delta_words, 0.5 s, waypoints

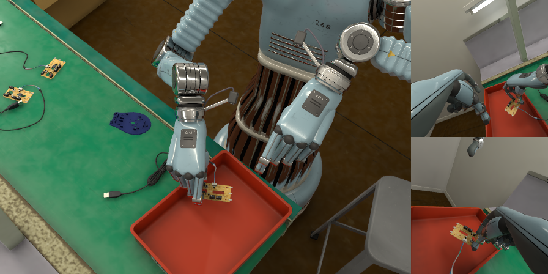R 28 851 437, 17 98 -1, -11 1 -99, 6, tips 18 66 127, 17 111 127, 7 67 78, -10 65 57, -22 63 51. L 159 684 434, -15 98 10, 53 0 85, 38, tips 16 -46 128, 16 -133 128, 6 -69 82, -9 -63 72, -20 -60 63. Camera 955, 4 83 56, 100 -5 0

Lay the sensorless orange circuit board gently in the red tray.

R right 35 down 69 near 38 tipaway 0 close 6t499508499i501489498m501499496r500500500l501500500 L right 2 up 1 near 2 tipaway 0 close 1t500501500i500500500m500500500r500500500l501500500
